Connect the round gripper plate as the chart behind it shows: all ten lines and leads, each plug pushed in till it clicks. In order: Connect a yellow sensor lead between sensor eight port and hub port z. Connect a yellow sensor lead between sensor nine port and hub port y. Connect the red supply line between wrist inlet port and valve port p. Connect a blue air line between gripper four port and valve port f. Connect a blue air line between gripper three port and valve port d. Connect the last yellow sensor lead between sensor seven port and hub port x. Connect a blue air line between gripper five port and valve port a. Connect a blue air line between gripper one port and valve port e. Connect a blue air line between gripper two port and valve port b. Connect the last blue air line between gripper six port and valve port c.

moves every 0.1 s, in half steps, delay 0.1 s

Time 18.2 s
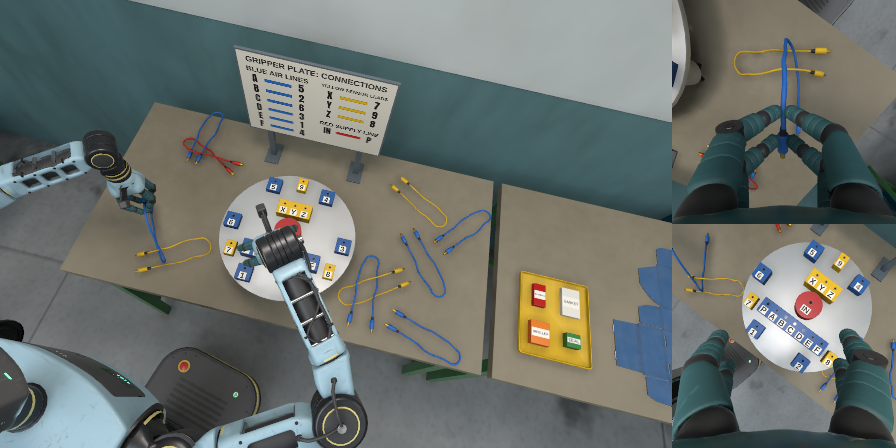C565 R479707328483591538591500541112t519434631i519566631m481566631r481434631e515683240 L386735365506599488404503471001t518507632i519491632m481488631r481510630e315690336

L503396435486482495500
L504394437486476495500
L504392445486468493500
L502390451487460491500e493464496
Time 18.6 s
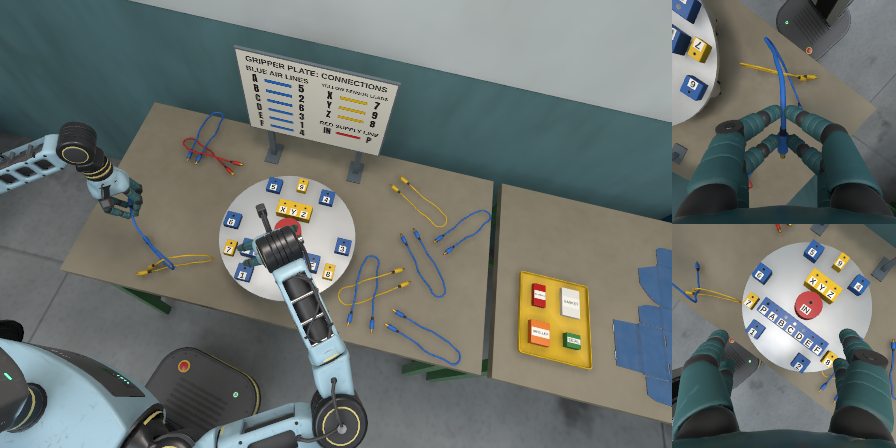C565 R479707328483591538591500541112t519434631i519566631m481566631r481434631e515683240 L387717354511598482409503460001t518507632i519491632m481488631r481510630e313685335

L502390458488452489500e490462493
L503392463490444490500
L502396472491436489500
L502400479492432487500
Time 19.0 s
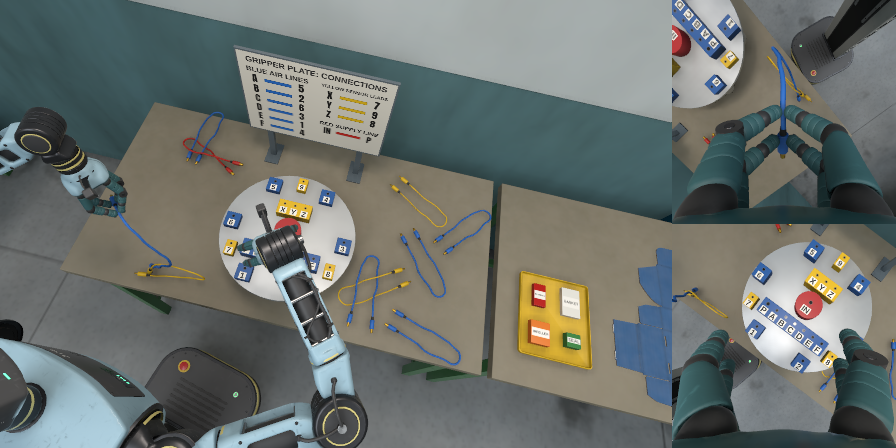C565 R479707328483591538591500541112t519434631i519566631m481566631r481434631e515683240 L388698347522596482425505434001t518507632i519491632m481488631r481510630e310679333

L501406488493430488500
L500414493496430488500
L499430497497438491500
L498448499498450492500
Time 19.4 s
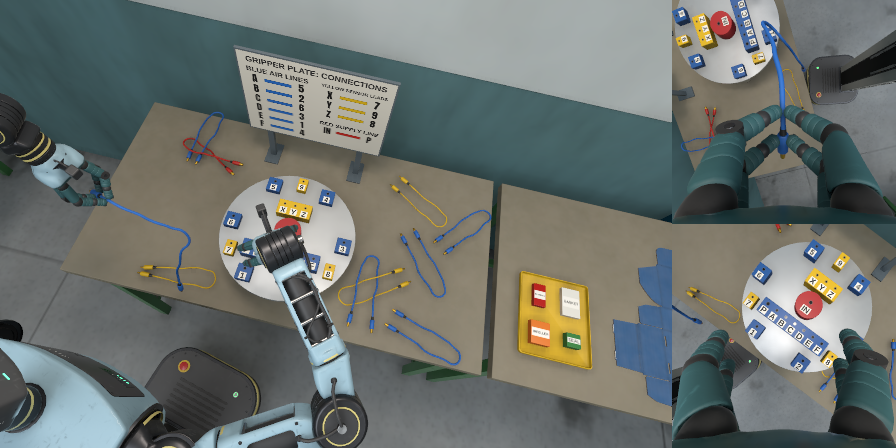C565 R479707328483591538591500541112t519434631i519566631m481566631r481434631e515683240 L388682345535593491460507409001t518507632i519491632m481488631r481510630e309674332

L497470501499470494500
L498486499499486497500
hold
hold
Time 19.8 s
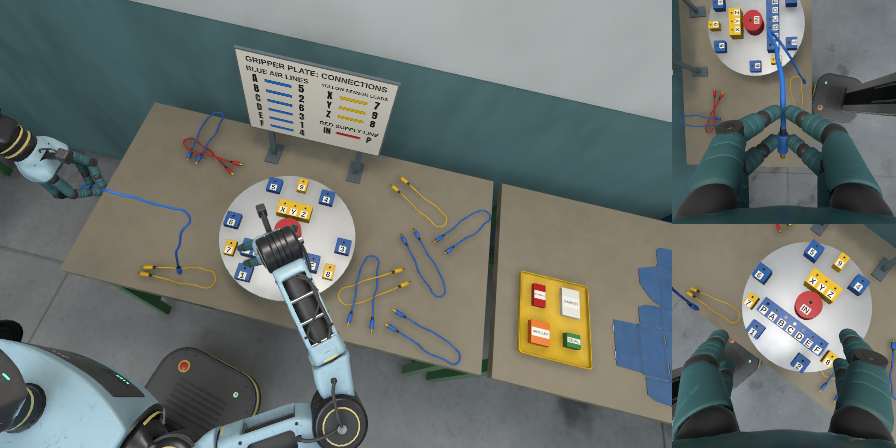C565 R479707328483591538591500541112t519434631i519566631m481566631r481434631e515683240 L388677346539592497477507403000t518507632i519491632m481488631r481510630e308673331

hold
hold
hold
hold
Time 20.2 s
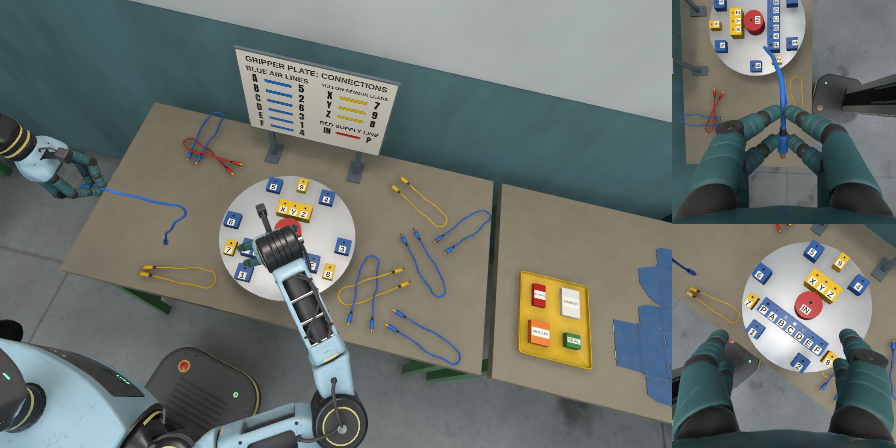C565 R479707328483591538591500541112t519434631i519566631m481566631r481434631e515683240 L388677346539592497477507403000t518507632i519491632m481488631r481510630e308672331

hold
hold
hold
hold
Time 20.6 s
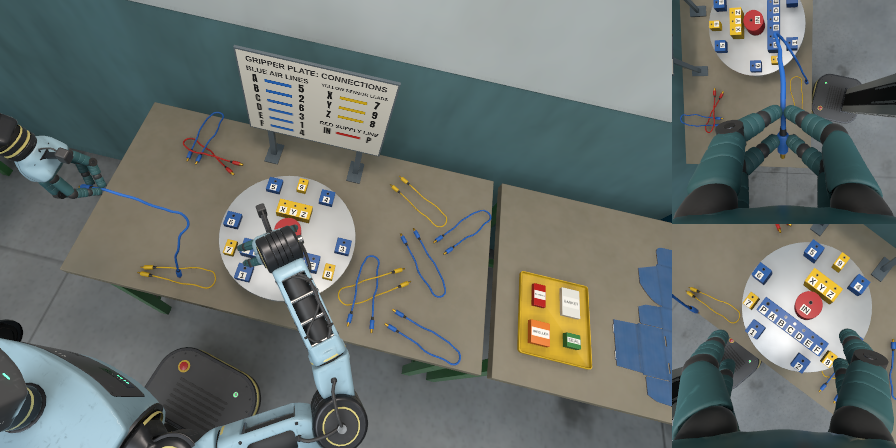C565 R479707328483591538591500541112t519434631i519566631m481566631r481434631e515683240 L388677346539592497477507403000t518507632i519491632m481488631r481510630e308673331

hold
hold
hold
hold
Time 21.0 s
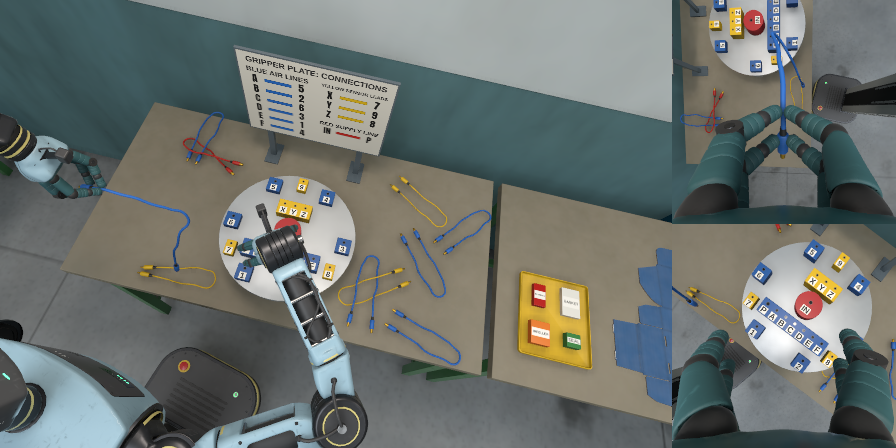C565 R479707328483591538591500541112t519434631i519566631m481566631r481434631e515683240 L388677346539592497477507403000t518507632i519491632m481488631r481510630e308673331

hold
hold
hold
hold
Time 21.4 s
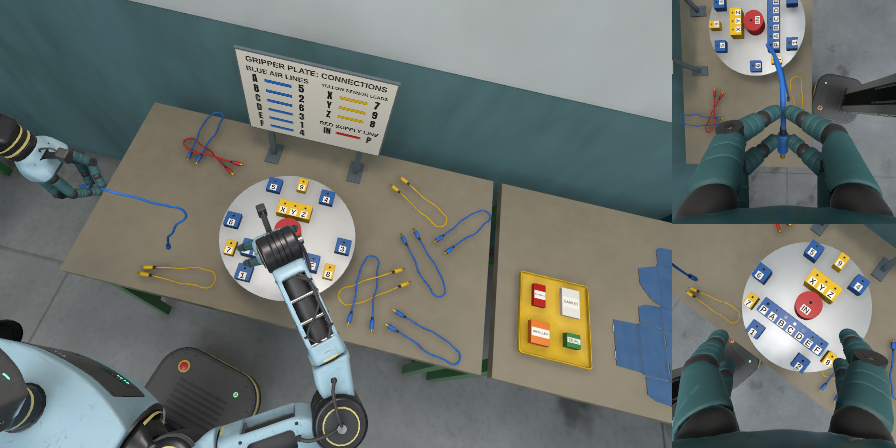C565 R479707328483591538591500541112t519434631i519566631m481566631r481434631e515683240 L388677346539592497477507403000t518507632i519491632m481488631r481510630e308673331

hold
hold
hold
hold
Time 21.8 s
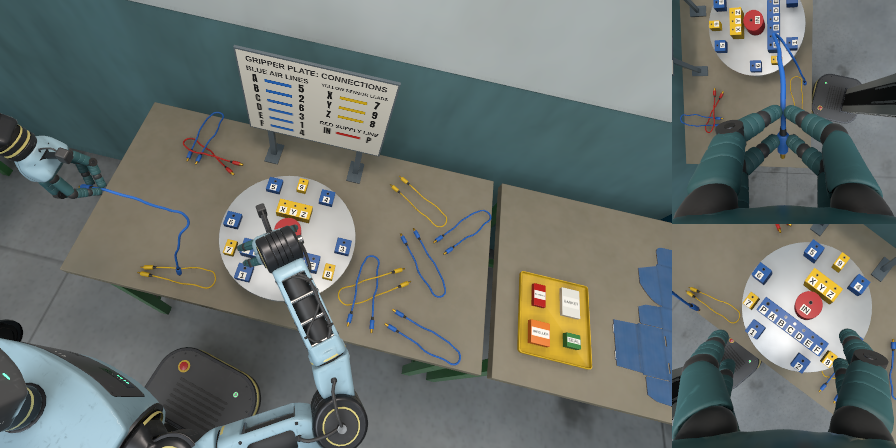C565 R479707328483591538591500541112t519434631i519566631m481566631r481434631e515683240 L388677346539592497477507403000t518507632i519491632m481488631r481510630e308673331

hold
hold
hold
hold
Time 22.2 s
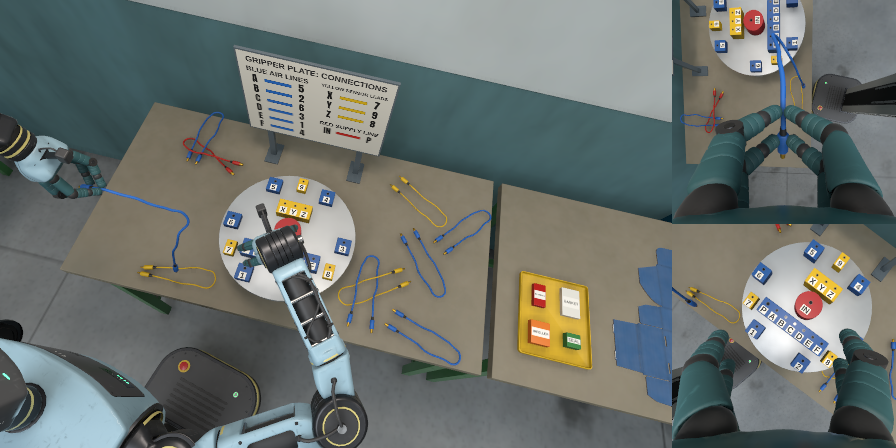C565 R479707328483591538591500541112t519434631i519566631m481566631r481434631e515683240 L388677346539592497477507403001t518507632i519491632m481488631r481510630e308673331

hold
hold
hold
hold
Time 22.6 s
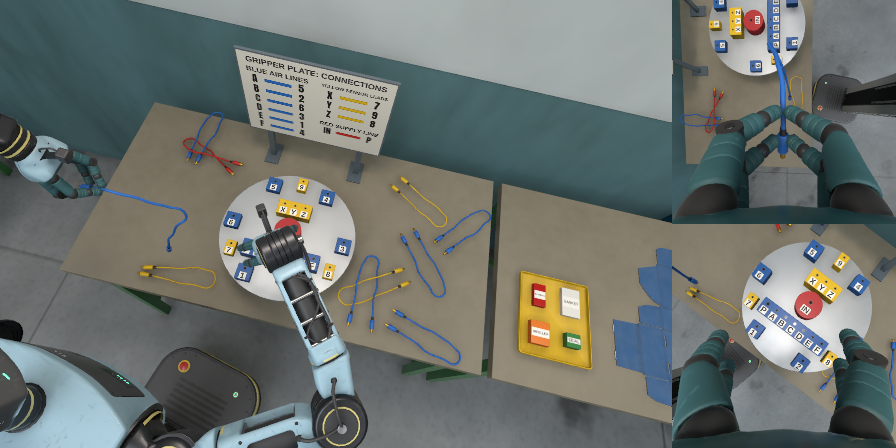C565 R479707328483591538591500541112t519434631i519566631m481566631r481434631e515683240 L388677346539592497477507403001t518507632i519491632m481488631r481510630e308673331

hold
hold
hold
hold
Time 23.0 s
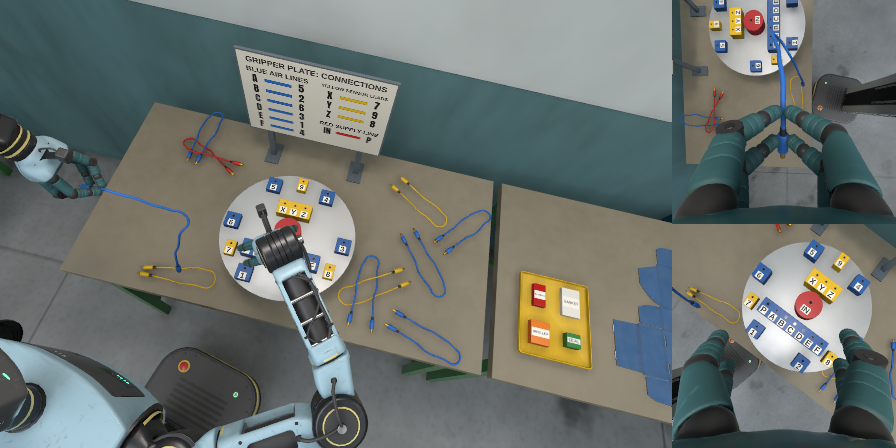C565 R479707328483591538591500541112t519434631i519566631m481566631r481434631e515683240 L388677346539592497477507403001t518507632i519491632m481488631r481510630e308673331

hold
hold
hold
hold
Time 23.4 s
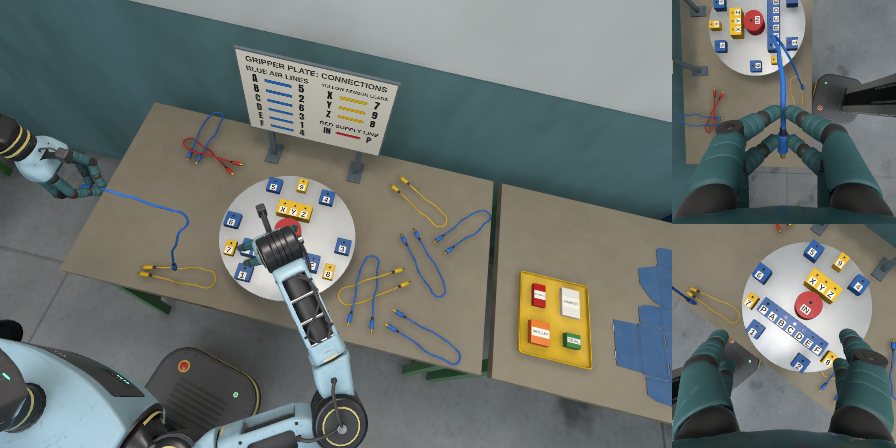C565 R479707328483591538591500541112t519434631i519566631m481566631r481434631e515683240 L388677346539592497477507403001t518507632i519491632m481488631r481510630e308673331

hold
hold
hold
hold
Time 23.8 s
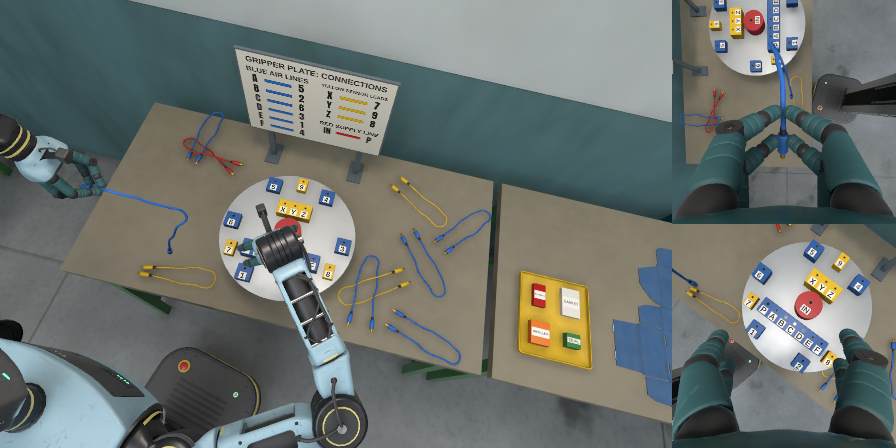C565 R479707328483591538591500541112t519434631i519566631m481566631r481434631e515683240 L388677346539592497477507403001t518507632i519491632m481488631r481510630e308673331

hold
hold
hold
hold
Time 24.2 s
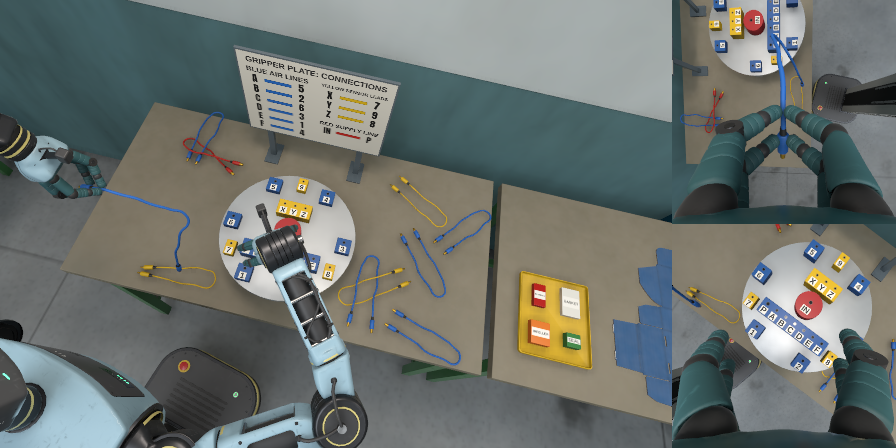C565 R479707328483591538591500541112t519434631i519566631m481566631r481434631e515683240 L388677346539592497477507403001t518507632i519491632m481488631r481510630e308673331

hold
hold
hold
hold
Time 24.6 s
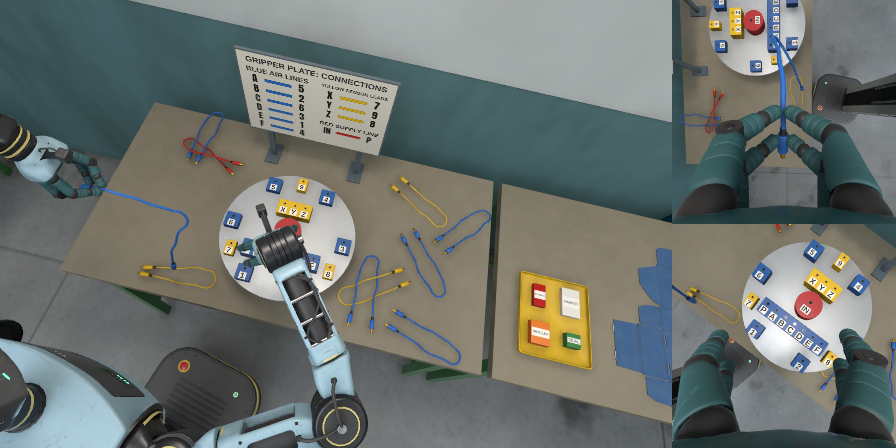C565 R479707328483591538591500541112t519434631i519566631m481566631r481434631e515683240 L388677346539592497477507403001t518507632i519491632m481488631r481510630e308673331

hold
hold
hold
hold
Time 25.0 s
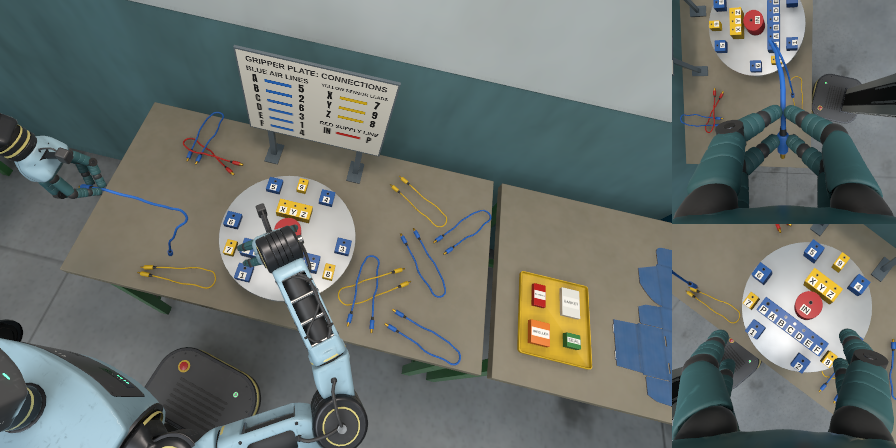C565 R479707328483591538591500541112t519434631i519566631m481566631r481434631e515683240 L388677346539592497477507403001t518507632i519491632m481488631r481510630e308673331

hold
hold
hold
hold
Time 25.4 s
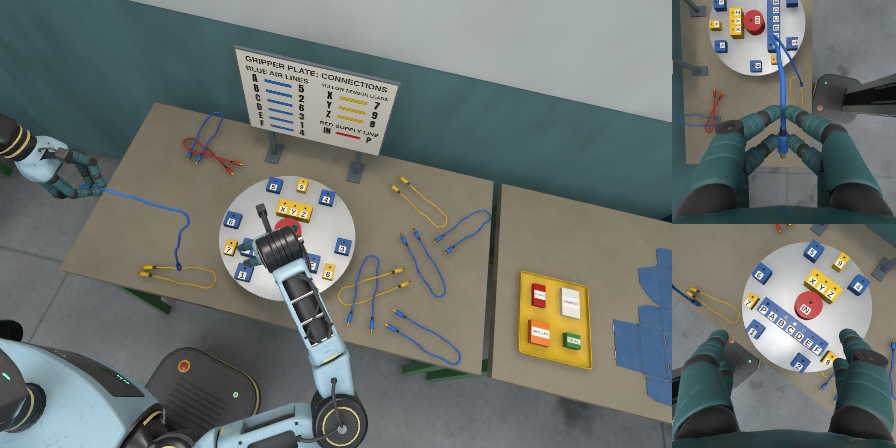C565 R479707328483591538591500541112t519434631i519566631m481566631r481434631e515683240 L388677346539592497477507403001t518507632i519491632m481488631r481510630e308673331

L484506513500484500500
L469514532498468499500
L452526549496450499500
L442534560496438499500
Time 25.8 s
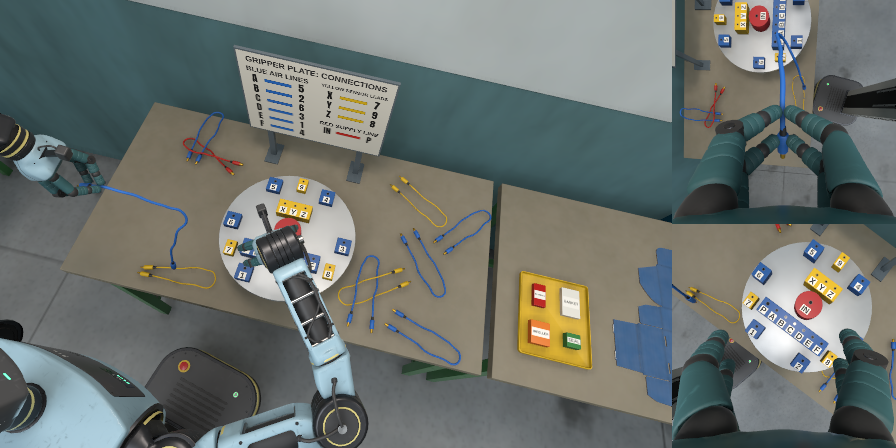C565 R479707328483591538591500541112t519434631i519566631m481566631r481434631e515683240 L385678349539592501488506401001t518507632i519491632m481488631r481510630e304674329

L438540567496428502500
L439542568497424505500
L441544566496422507500e478508483
L444544564494420508500e485504487
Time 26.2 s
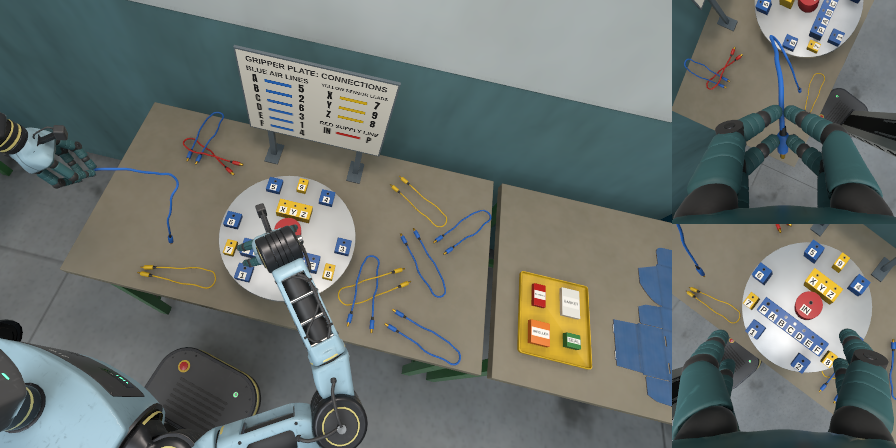C565 R479707328483591538591500541112t519434631i519566631m481566631r481434631e515683240 L375686362534593514530503405000t518507632i519491632m481488631r481510630e298677325

L446546562493420510500
L448548559490420510500
L448550559488420511500
L449554557489420509500
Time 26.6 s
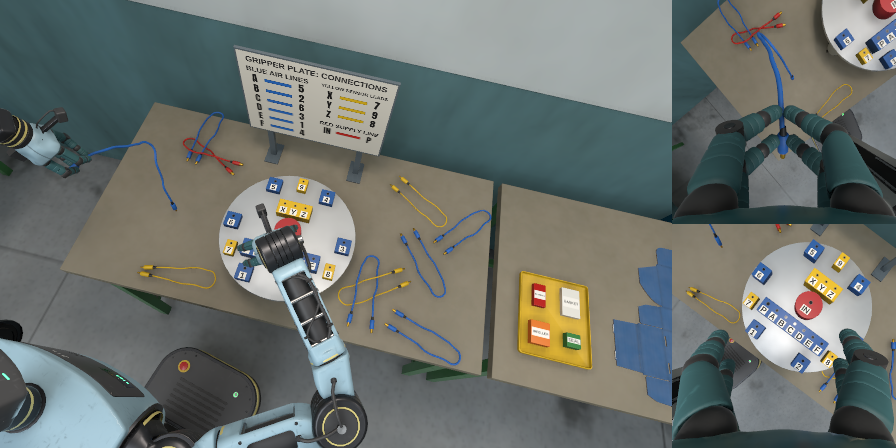C565 R479707328483591538591500541112t519434631i519566631m481566631r481434631e515683240 L365694373520595522571501430000t518507632i519491632m481488631r481510630e297678324

L448560554487420508500
L451570551487424505500
L457586541489436505500
L467602531491452503500
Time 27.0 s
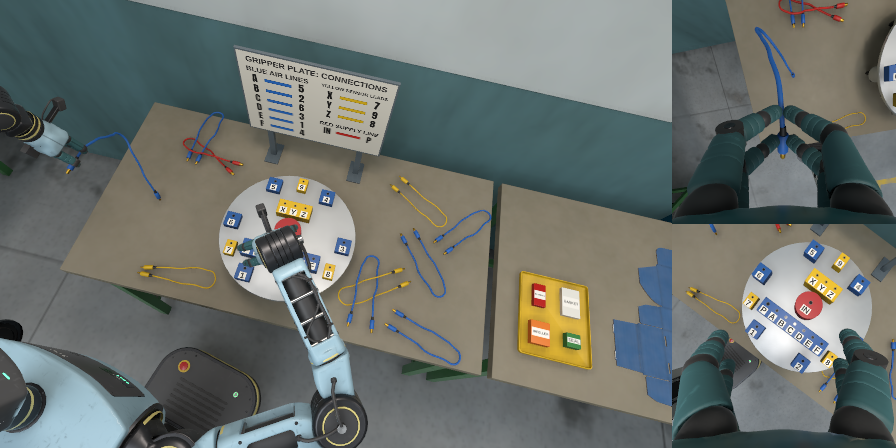C565 R479707328483591538591500541112t519434631i519566631m481566631r481434631e515683240 L356706383507598519595499470000t518507632i519491632m481488631r481510630e298681326

L477616516493470503500
L484624506493484503500e491524492
L487628498492492502500e492522494
L485630497490494500500e495520497
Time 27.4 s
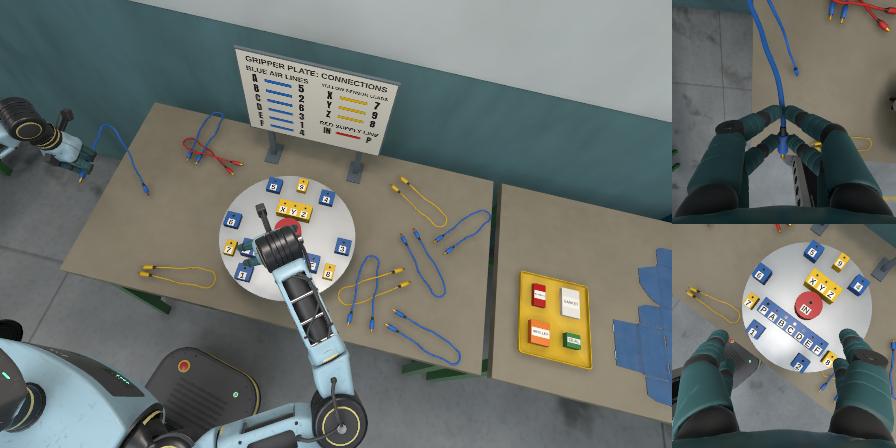C565 R479707328483591538591500541112t519434631i519566631m481566631r481434631e515683240 L351726387501599514599500487000t518506631i519491632m481488631r481510630e297685325

L485630494490494500500
L486630495490496500500
L486628495492496502500
L488628497493496500500
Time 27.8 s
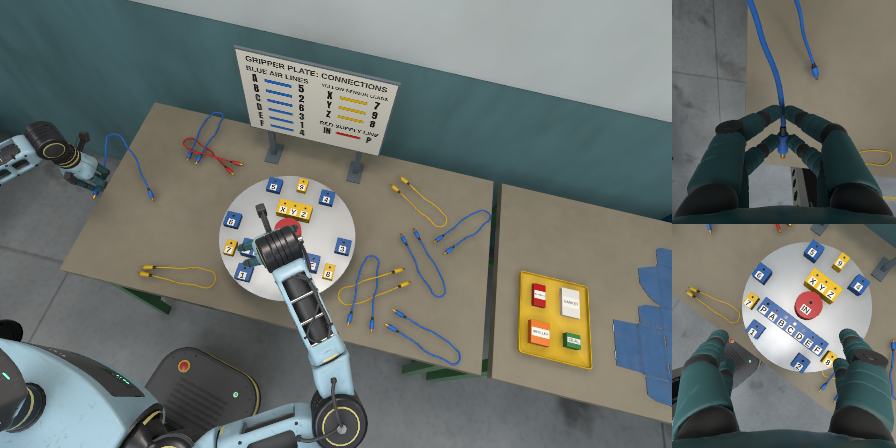C565 R479707328483591538591500541112t519434631i519566631m481566631r481434631e515683240 L349749386500600508600500491000t518506631i519491632m481488631r481510630e298689325

L488630497493496500500
L491626496493498500500
L491608496494498501500
L493588496496498499500
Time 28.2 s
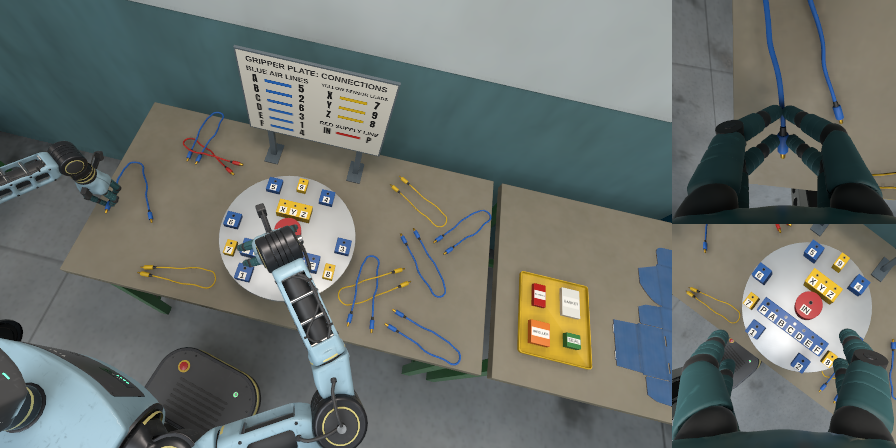C565 R479707328483591538591500541112t519434631i519566631m481566631r481434631e515683240 L346772386500600502600500493000t518506631i519490632m481488631r481510630e301696327

L495564497
L498548496498498499500
L498528496
hold
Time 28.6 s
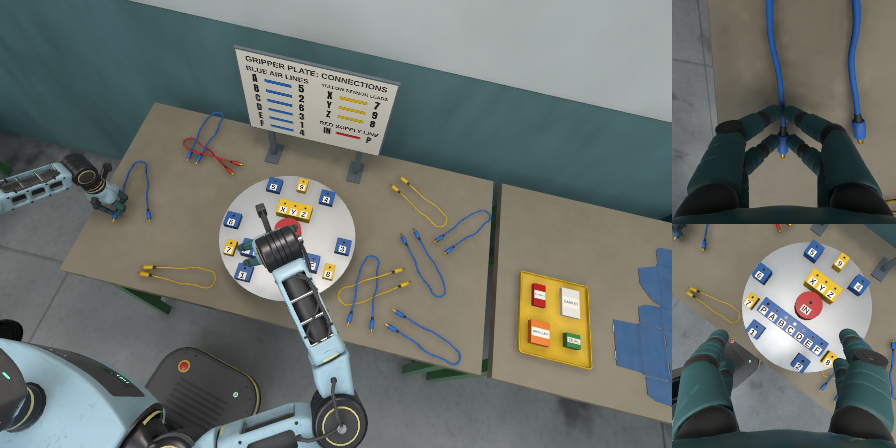C565 R479707328483591538591500541112t519434631i519566631m481566631r481434631e515683240 L345784386500600500600500494000t518506631i519490632m481488631r481510630e304699328

hold
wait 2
Lt500480488i500532480m500529483r500472483
Lt500493494i500516490m500515492r500486492
Lt500510499i500495498m500497499r500505499
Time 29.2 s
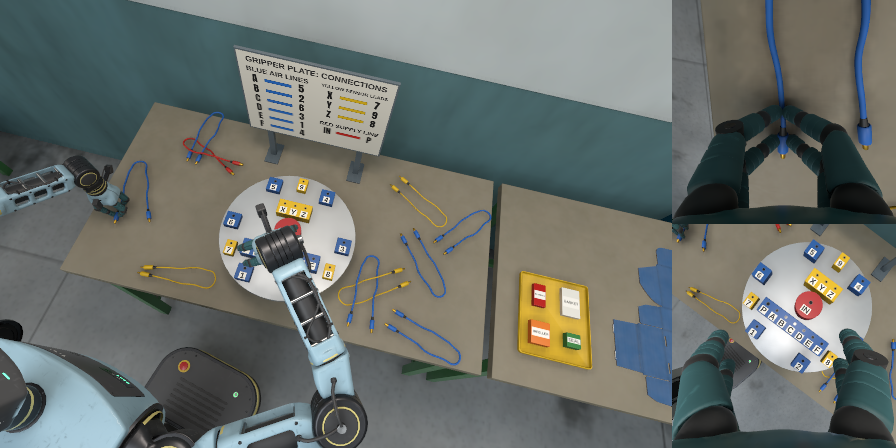C565 R479707328483591538591500541112t519434631i519566631m481566631r481434631e515683240 L345785386500600500600500495000t518506631i519490632m481488631r481510631e304699328

Lt500516500i500488499m500490500r500512500
Lt500517501i500485500m500489501r500513501
Lt500510501i500489501
Lt500503501i500495501m500496501r500504501
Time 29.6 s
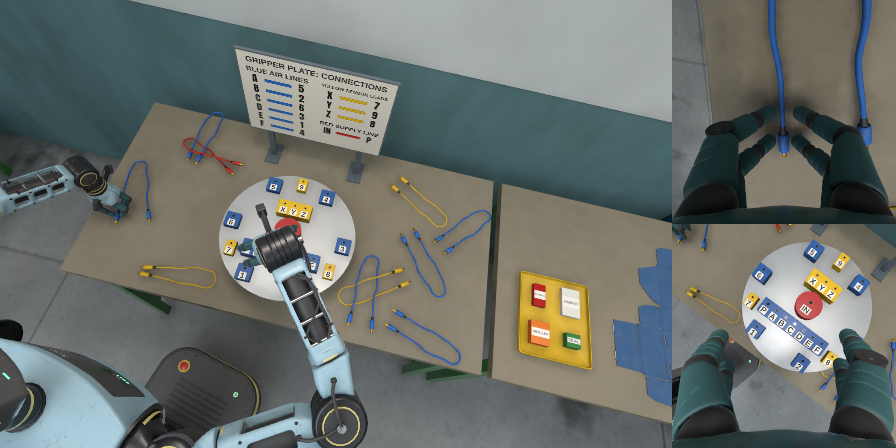C565 R479707328483591538591500541112t519434631i519566631m481566631r481434631e515683240 L345785386500600500600500495025t518522631i519480631m481480631r481521631e304699328

Lt500499500i500499500m500499500
Lr500499500
Li500501500m500501500
L498492499
L498480499
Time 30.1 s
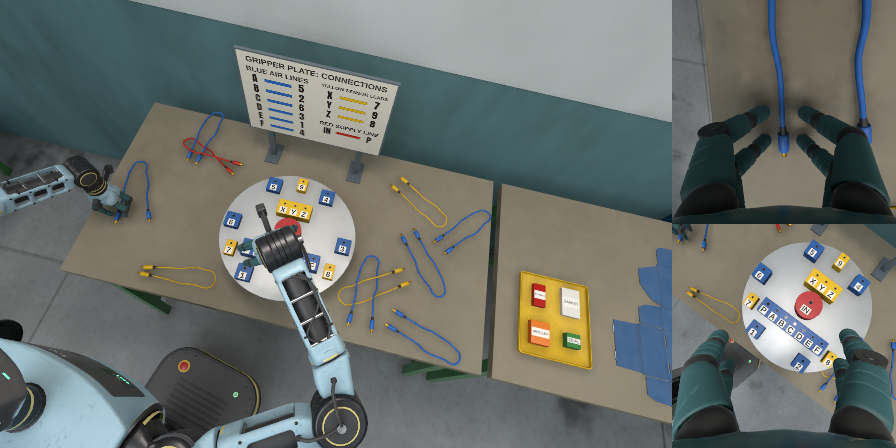C565 R479707328483591538591500541112t519434631i519566631m481566631r481434631e515683240 L345784386500600500600500495028t518522631i519478631m481478631r481522631e304699328

L499464497e496484502
L501448498
L501438498
L501432498
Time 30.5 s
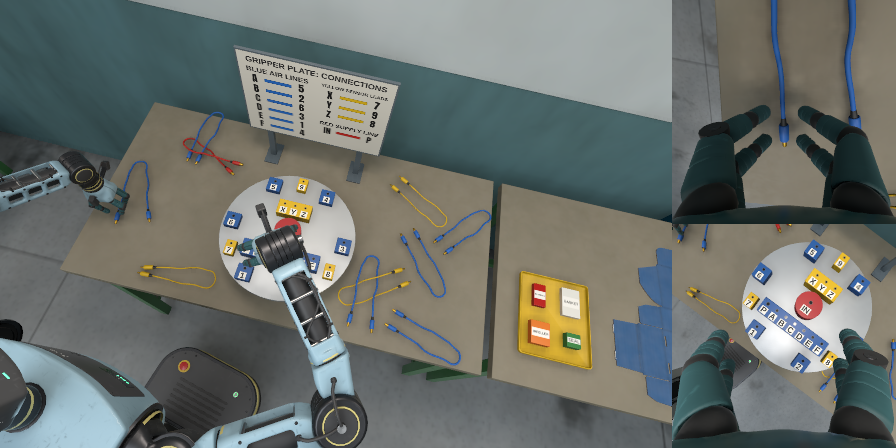C565 R479707328483591538591500541112t519434631i519566631m481566631r481434631e515683240 L345777386500600500600500495028t518522631i519478631m481478631r481522631e302696327

L499444497
L499466497
hold
hold
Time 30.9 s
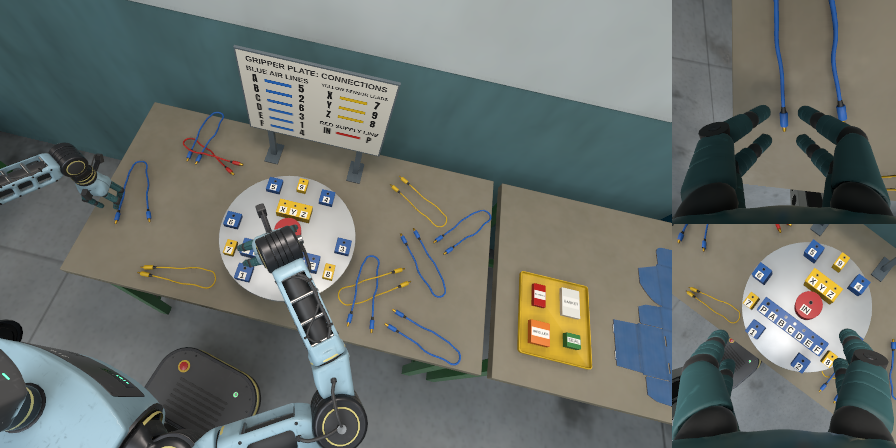C565 R479707328483591538591500541112t519434631i519566631m481566631r481434631e515683240 L345770386500600500600500495027t518522631i519478631m481478631r481522631e300694327

hold
R495504497498482499500 L512480493500510500500
R489512495497464498500 L523460487502520501500
R482520495495444497500 L540440481503530499500
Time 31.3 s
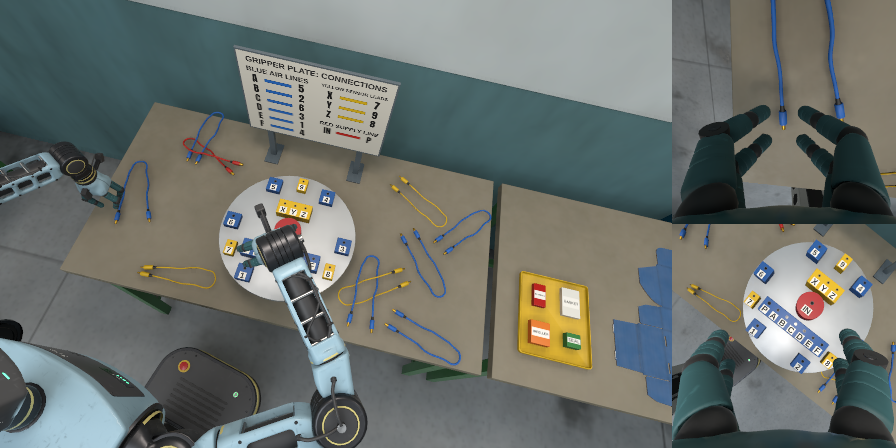C565 R478708328480591536587500549112t519434631i519566631m481566631r481434631e515683241 L347767385500600500599500489027t518522631i519478631m481478631r481522631e300693327

R478526493495430497500 L548430475501538498500
R474528492493420496500 L555426472501542498500
R473530489495416494500 L558426472500544500500
R472530488496416492500 L559430470498544499500
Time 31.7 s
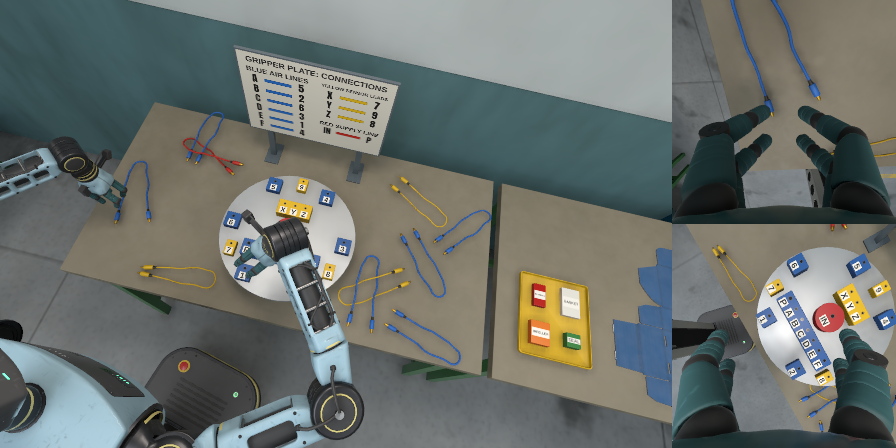C565 R473713326470593521556500583112t519434631i519566631m481566631r481434631e513686246 L356754381501600502594500466027t518522631i519478631m481478631r481522631e300691327

R473530486497416491500 L557434469498544499500e519484515
R471530485498416492500 L557440466498542499500e519484515
R472530484498416492500 L557444466500542500500e524482519
R472532484500416490500 L558448464498542499500
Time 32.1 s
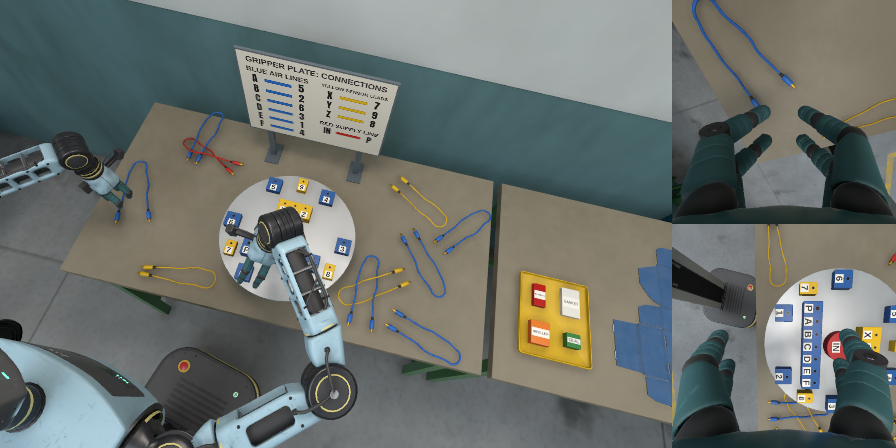C565 R468718324468595503508500600112t519434631i519566631m481566631r481434631e510688253 L366744375501600501582499443027t518522631i519478631m481478631r481522631e303688330

R475530483501416491500 L557450466498542499500
R477532484504416491500 L558454464498542499500
R478532483504416491500e481502531 L555456465500542500500
R478532483504416491500 L556460463500542500500
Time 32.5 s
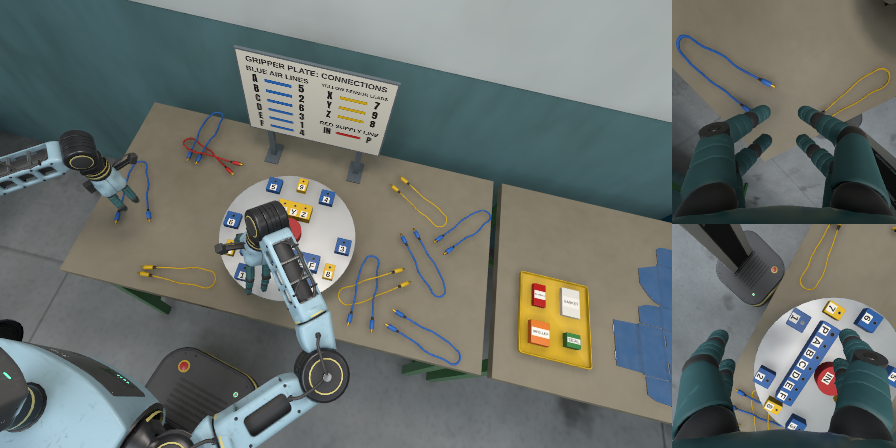C565 R464724321476597490457499591112t519434631i519566631m481566631r481434631e507690258 L377735370502600500564499423027t518522631i519478631m481478631r481522631e308686333

R480528484504420493500 L552464463498540499500
R483524486505432496500e489496517 L545470470498534499500
R488520489505446496500e494488508 L534476475498526499500
R493512493504468498500e498486503 L520486485
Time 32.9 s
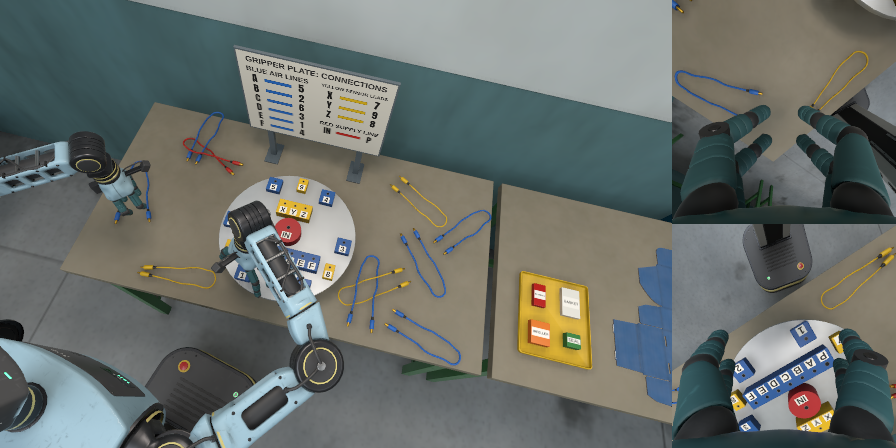C565 R462729319486598484423499564112t519434631i519566631m481566631r481434631e505689261 L385730364502600499546499411027t518522631i519478631m481478631r481522631e313684335

L508494491500506500500
R499500497500496500500
hold
hold
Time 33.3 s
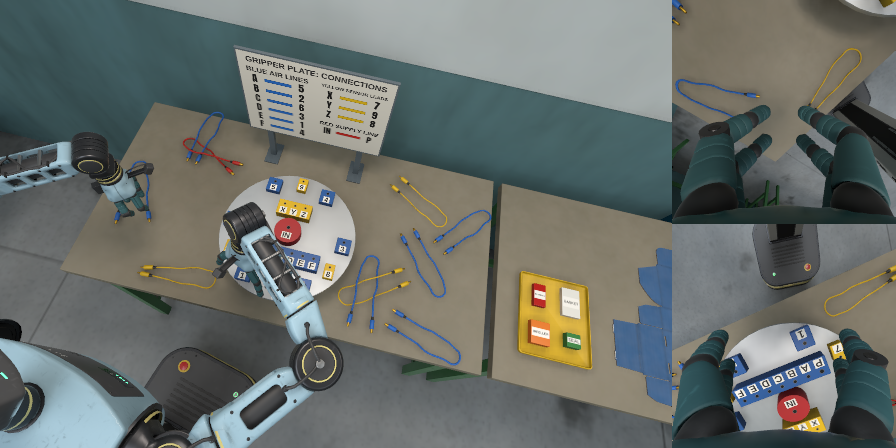C565 R461730318487598484419499559112t519434631i519566631m481566631r481434631e505688261 L386729364502600499544499410027t518522631i519478631m481478631r481522631e314683336

B500500501
B502501507
L499498497 B504502520
B507503534
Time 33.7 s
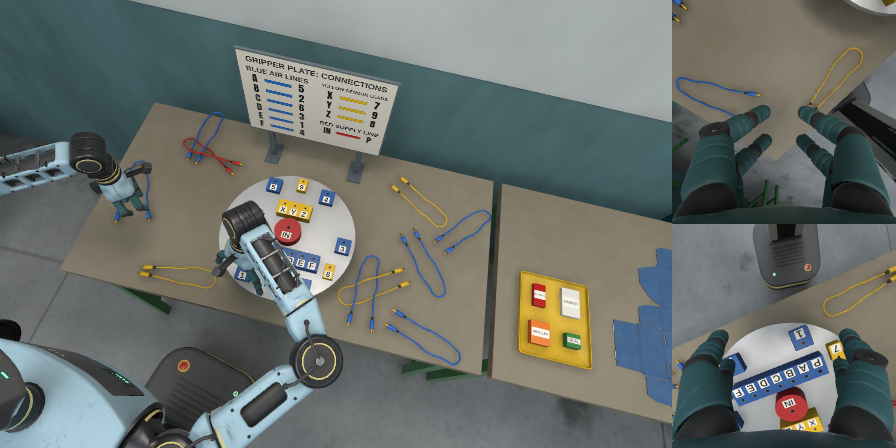C565 R459730321487598483418499557112t519434631i519566631m481566631r481434631e504688266 L383729364502600500546499411027t518522631i519478631m481478631r481522631e311683335

B510505546
B512506557
B514507565
R498498496 B515508570
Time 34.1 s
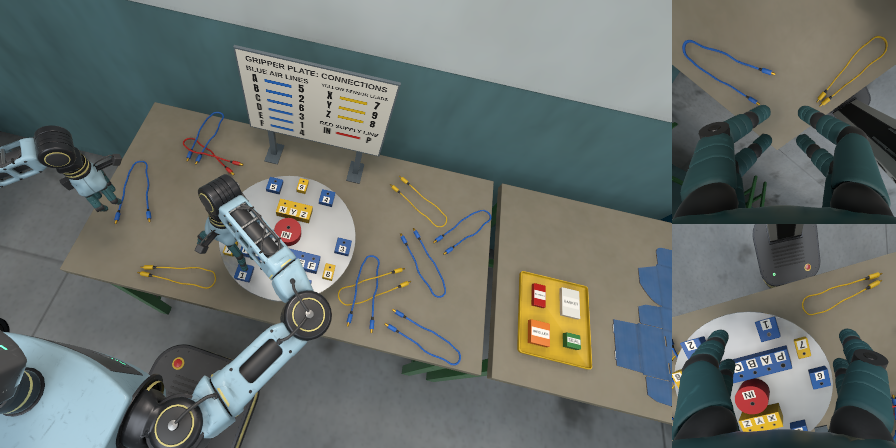C565 R443730338490598481409499542112t519434631i519566631m481566631r481434631e497688290 L360729367502600500561499420027t518522631i519478631m481478631r481522631e295683326

B515508572
B514507571
B514507568
B513507561
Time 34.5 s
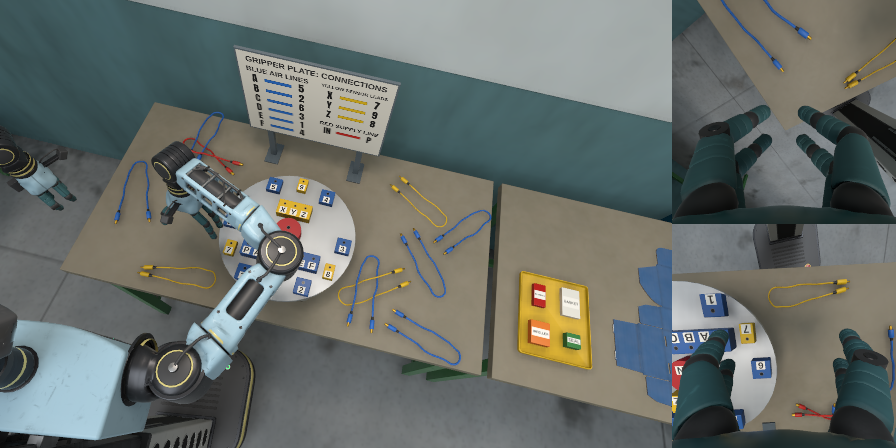C565 R418730354495598480402499521112t519434631i519566631m481566631r481434631e481688319 L331729365502600500576498435027t518522631i519478631m481478631r481522631e276683311

B511506552
B508504541
B506503528
B503501513
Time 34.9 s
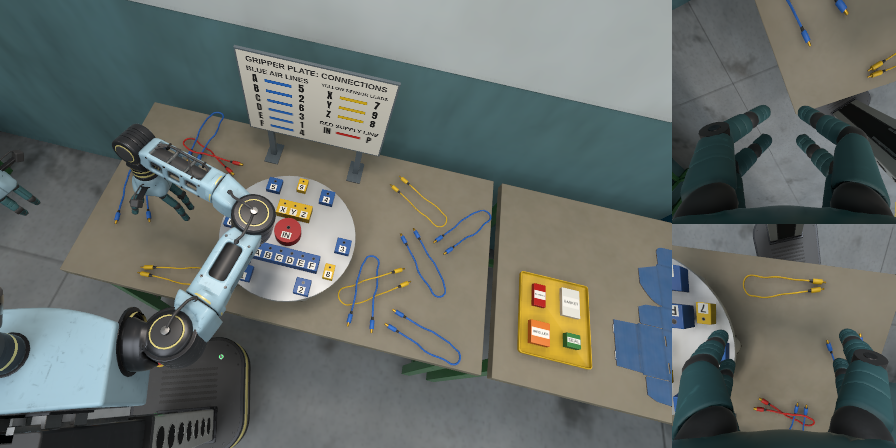C565 R401730361498598479400499509112t519434631i519566631m481566631r481434631e469688335 L313729361502600500584498446027t518522631i519478631m481478631r481522631e267683300

hold
hold
hold
hold
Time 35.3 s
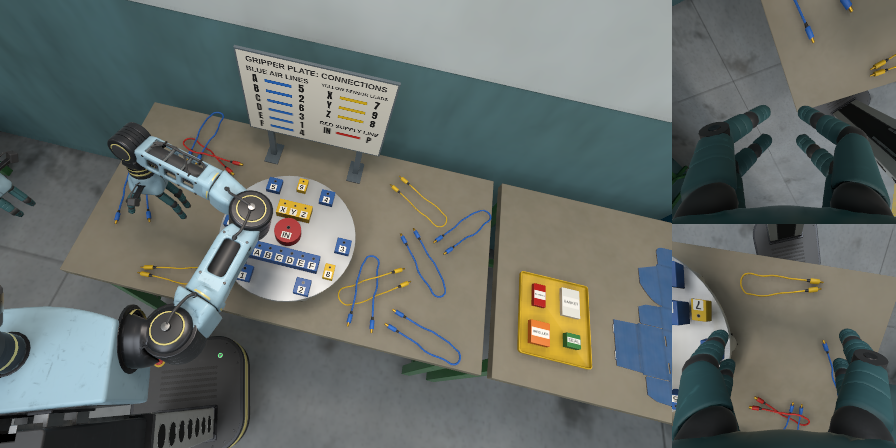C565 R402730361497598479400499508112t519434631i519566631m481566631r481434631e469688336 L314729361502600501584499446027t518522631i519478631m481478631r481522631e267683299

hold
R492508487502484501500t500508500i500492500m500492500r500508500 L506500492500504500500
R483516472504468501500t500512500i500488500m500488500r500512500 L510500485501508498500
R473526458506448502500t500512500i500488500m500489500r500512500 L516500477504514498500
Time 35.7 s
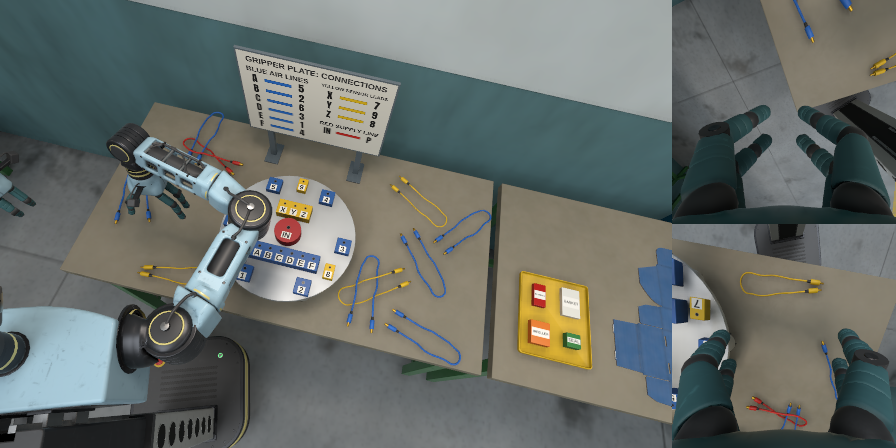C565 R400731360499598480400499500103t519441631i519560632m481560632r481440632e468689336 L314729360502600501583498444027t518522631i519478631m481478631r481522631e266684299

R466532450507436500500t500511500i500489500m500489500r500511500 L519502472504518498500
R462538445506426502500t500511500i500489500m500489500r500511500 L524502468502522497500
R464540446508424503500t500511500i500489500m500489500r500511500 L526504465502524497500
R466542450507422504500t500511500i500489500m500489500r500511500 L528504463501524496500
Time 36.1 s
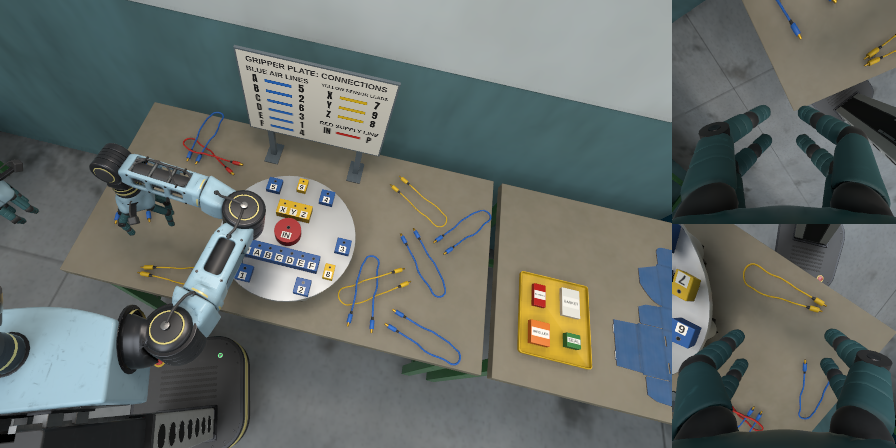C565 R394738351506599485409499459076t519455631i519547632m481547632r481453631e464692337 L318730355504600502576498435027t518522631i519478631m481478631r481522631e265684297

R469542453508422506500t500511500i500489500m500489500r500511500e479512505 L530504463501526496500
R473542458507422507500t500511500i500489500m500489500r500511500 L531504461501528496500
R475544461507422507500t500512500i500489500m500489500r500511500 L533504459499530494500
R479544467506422509500t500512500i500489500m500489500r500512500 L535504456497532493500
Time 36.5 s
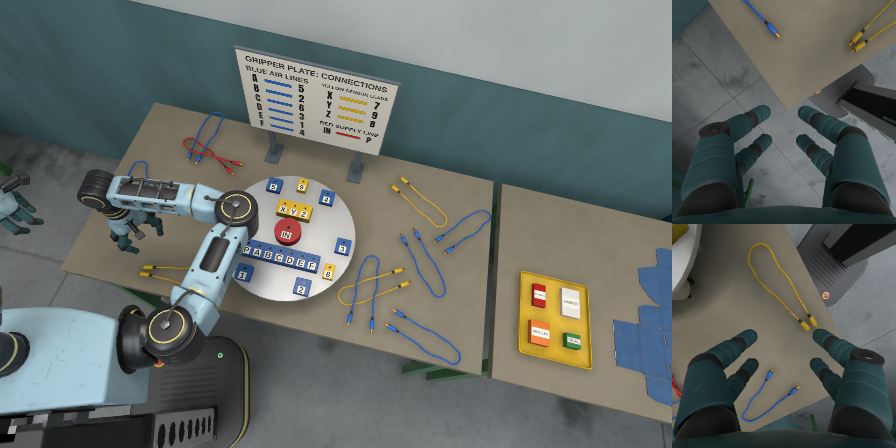C565 R388745344507599493438499421051t519468631i519535632m481535632r481465632e460694338 L323731348507600502564497423027t518522631i519478631m481478631r481522631e264685295

R484546470505422511500t500506500i500488500m500488500r500512500 L539504454496536495500
R486552474505422511500t500506499i500494499m500494499r500506499 L547506445495542494500
R488558475504424512500i500494499m500494499r500506499 L556508436492550494500
R491562482503438509500t500504499i500496499m500496499r500504499 L564510427487560494500
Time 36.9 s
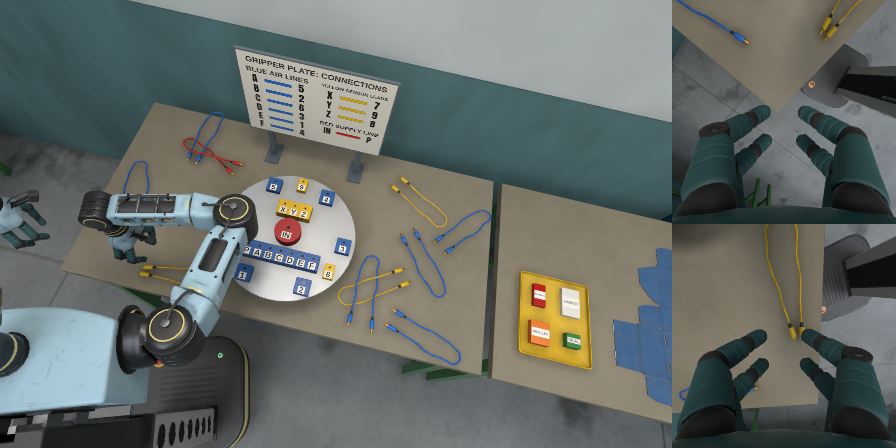C565 R385755340503600499481499402032t519477631i519525631m481525631r481475631e460698337 L331732339510599497542493410027t518522631i519478631m481478631r481522631e264686296

R493564486502456508500t500506498i500490497m500490497r500510497 L570512422483566496500e526506540
R496564492501476506500t500501500i500497500m500497500r500503500 L574514420479570498500e538502555
R499562494t500505499i500492498m500491498r500508498e499522494 L574514422479572503500e550506568
R502556497t500498501i500503501m500503501r500497501 L570512429479568505500
